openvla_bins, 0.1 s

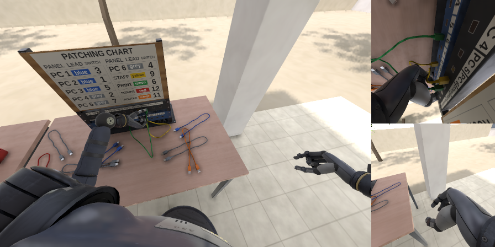R 443 153 485, -58 28 77, 45 -68 58, 17, tips 15 25 124, 15 69 126, 6 43 74, -10 40 66, -22 39 60. L -229 -60 706, 58 -60 55, -4 -70 -71, 10, tips 15 -29 124, 15 -64 125, 7 -44 70, -10 -41 63, -22 -39 57. Base. Head 18 50. Camera 1461, 0 -65 -76

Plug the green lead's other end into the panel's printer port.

128 128 128 128 128 128 44 128 128 128 128 128 128 128 128 128 128 128 128 128 128 128 129 129 127 131 123 133 28 128 127 128 128 128 128 128 128 128 128 128 129 128 128 128 128 128 128 128 128
